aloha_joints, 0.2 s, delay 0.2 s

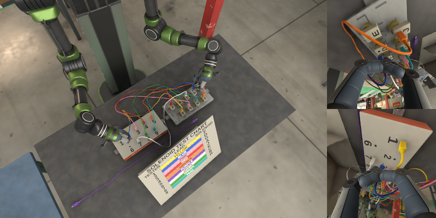R joints 8 3 101 49 -65 149, 561 -146 937, 11 47 -88, -88 -37 -30, 0, tips 0 -13 146, 12 -21 98, -12 7 143. L joints 35 -1 104 56 -86 136, 468 313 926, 7 -46 -89, 92 -33 24, 0, tips 0 11 145, 12 22 98, -12 -9 143. Torso joints 698. Base. Camera 881 -116 1979, -33 18 -93, 46 89 1
[0.619, -0.011, 1.818, 0.979, -1.502, 2.378, 0.00, 0.000, 0.011, 0.145, 0.012, 0.022, 0.098, -0.012, -0.009, 0.143, 0.142, 0.048, 1.763, 0.852, -1.128, 2.595, 0.00, 0.000, -0.013, 0.146, 0.012, -0.021, 0.098, -0.012, 0.007, 0.143, 0.698, 0.000, 0.000, 0.000]

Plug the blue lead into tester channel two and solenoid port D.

[0.618, -0.010, 1.816, 0.978, -1.501, 2.379, 0.00, 0.000, -0.004, 0.138, 0.012, 0.021, 0.097, -0.012, 0.010, 0.133, 0.172, -0.043, 1.827, 0.877, -1.131, 2.552, 0.00, 0.000, -0.002, 0.141, 0.012, -0.021, 0.098, -0.012, -0.009, 0.134, 0.698, 0.000, 0.000, 0.000]
